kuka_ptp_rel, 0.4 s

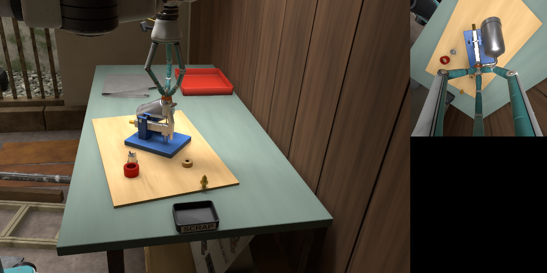R joints 88 14 -86 65 -93 92 -139, 606 30 203, 0 0 -100, 99 17 0, 10, tips 0 -11 199, 10 6 199, -11 6 199. Torso joints 454. Camera 403 -923 562, 29 84 -46, 95 -30 5

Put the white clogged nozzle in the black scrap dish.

PTP_REL {A1 0.85, A2 -0.06, A3 0.40, A4 -0.14, A5 0.56, A6 0.89, A7 0.42}
GRIP(0.0)
SET_thumb({thumb_x 0.0, thumb_y 1.7, thumb_z -0.6})
SET_index({index_x -2.2, index_y -1.0, index_z -1.1})
SET_middle({middle_x 2.4, middle_y -2.1, middle_z -1.3})
